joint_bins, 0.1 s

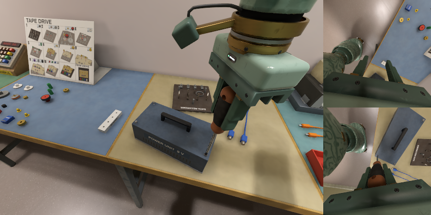R joints 145 34 -96 119 -87 108 -51, 377 -110 1074, 0 1 -100, 99 16 0, 33. L joints 148 64 -101 101 -127 152 -113, 439 362 1123, -1 -1 -100, 100 0 -1, 50. Torso joints 215. Base. Head 0 43. Camera 204 0 1253, 73 0 -68, 0 -100 0

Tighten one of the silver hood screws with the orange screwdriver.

131 128 125 128 130 125 169 0 128 128 128 128 128 128 128 117 128 128 128 128 128 128
